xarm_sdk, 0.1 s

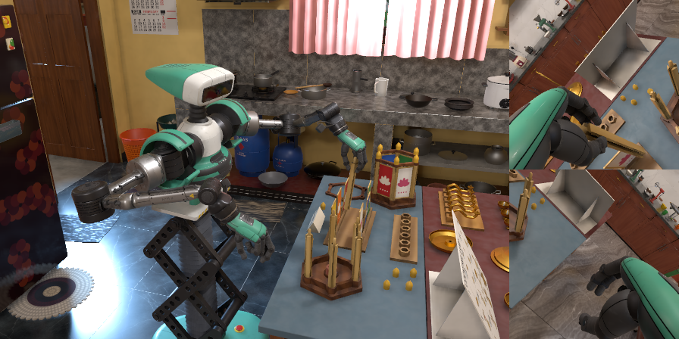R 394 -400 332, 0 0 -100, 96 26 0, 34, tips 15 22 124, 24 71 125, 6 72 125, -10 40 66, -21 39 60. L 537 199 365, 5 3 -100, -97 23 -4, 16, tips 17 -32 124, 21 -65 126, 4 -62 128, -10 -41 66, -22 -39 60. Base. Camera 800 -1333 1031, -36 84 -40, 92 39 -2
right.set_servo_cartesian([394.0, -400.4, 332.2, -179.9, 0.2, 105.2])
right.set_gripper_position(301)
right.move_thumb(15.4, 22.2, 124.1)
right.move_index(23.6, 70.9, 125.3)
right.move_middle(6.2, 71.5, 125.4)
right.move_ring(-9.9, 40.1, 66.2)
right.move_little(-21.2, 39.1, 59.8)
left.set_servo_cartesian([536.5, 199.1, 364.9, -177.7, 2.2, -103.0])
left.set_gripper_position(144)
left.move_thumb(16.7, -31.9, 123.8)
left.move_index(20.8, -64.8, 125.7)
left.move_middle(3.9, -61.5, 128.0)
left.move_ring(-9.7, -40.5, 66.0)
left.move_little(-21.6, -39.1, 59.8)
base.move(0.0, 0.0, 0.0)

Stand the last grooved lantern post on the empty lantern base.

right.set_servo_cartesian([396.5, -400.5, 331.0, -179.7, 0.1, 105.2])
right.set_gripper_position(307)
right.move_thumb(15.4, 22.1, 124.1)
right.move_index(23.6, 70.8, 125.3)
right.move_ring(-9.9, 40.0, 66.4)
right.move_little(-20.5, 39.0, 59.2)
left.set_servo_cartesian([539.3, 198.9, 363.6, -177.8, 2.2, -102.9])
left.set_gripper_position(12)
left.move_thumb(15.3, -37.8, 122.5)
left.move_middle(4.3, -54.9, 125.5)
left.move_ring(-9.7, -40.8, 66.1)
left.move_little(-21.3, -38.6, 59.1)
base.move(-18.0, -12.0, 3.8)
